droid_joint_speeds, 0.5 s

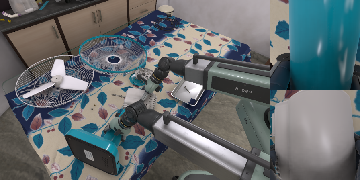R joints 37 75 59 30 -61 57, 538 -402 811, 48 18 -86, -18 -94 -30, 120, tips 0 -69 147, 12 68 148, -12 69 147. L joints -37 77 209 -20 -54 26, 660 -205 795, 49 -2 -87, -82 33 -46, 0, tips 0 13 140, 12 3 141, -12 1 142. Torso joints 638. Camera 514 117 1488, 6 -66 -75, -100 -7 -2

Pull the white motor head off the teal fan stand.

[0.04, 0.00, 0.007, 0.01, -0.02, -0.04, 0.17, 0.000, 0.000, 0.000, 0.000, 0.000, 0.000, 0.000, 0.000, 0.000, 0.02, 0.00, -0.005, 0.01, 0.01, -0.02, 1.00, 0.000, 0.000, 0.000, 0.000, 0.000, 0.000, 0.000, 0.000, 0.000, -0.001]
